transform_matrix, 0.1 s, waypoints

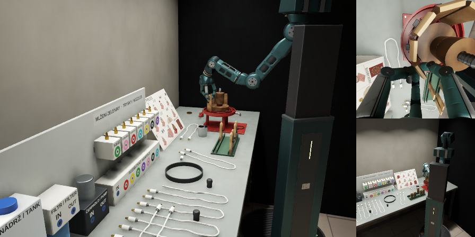R 380 382 210, -2 -11 -99, -83 -55 8, 6, tips 0 -7 147, 17 10 152, -6 4 150. Base. Camera -1422 967 637, 94 -20 -29, -21 -98 -1
matrix: 0.559 -0.829 -0.019 0.380 -0.825 -0.554 -0.114 0.382 0.084 0.080 -0.993 0.210; gripper: 0.006; thumb: 0.000 -0.007 0.147; index: 0.017 0.010 0.152; middle: -0.006 0.004 0.150
base: 0.000 0.000 0.000

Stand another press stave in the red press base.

matrix: 0.552 -0.834 -0.025 0.380 -0.831 -0.547 -0.103 0.382 0.072 0.077 -0.994 0.204; gripper: 0.003; thumb: 0.000 0.001 0.141; index: -0.009 -0.005 0.134; middle: 0.015 -0.009 0.133
base: 0.001 0.000 0.000
